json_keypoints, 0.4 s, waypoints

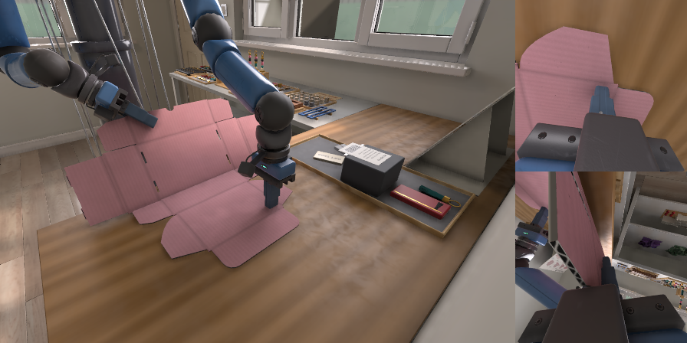R 314 -23 926, 31 73 -61, -89 -1 -46, 7. L 614 129 775, 0 0 -100, 100 1 0, 0. Base. Camera 964 -205 1158, -66 54 -53, 64 77 0
{"right": {"points": [276.8, -110.2, 999.6, 325.9, -23.0, 932.0, 302.1, -23.4, 919.5]}, "left": {"points": [613.3, 128.5, 894.9, 623.5, 128.8, 774.9, 603.5, 128.7, 774.8]}, "base": [0.0, 0.0, 0.000]}

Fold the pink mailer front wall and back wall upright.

{"right": {"points": [350.2, -107.5, 1027.7, 385.7, -20.2, 952.7, 366.7, -20.7, 945.8]}, "left": {"points": [614.1, 128.7, 889.3, 623.7, 128.9, 769.3, 603.5, 129.0, 769.3]}, "base": [0.1, 0.0, 0.000]}
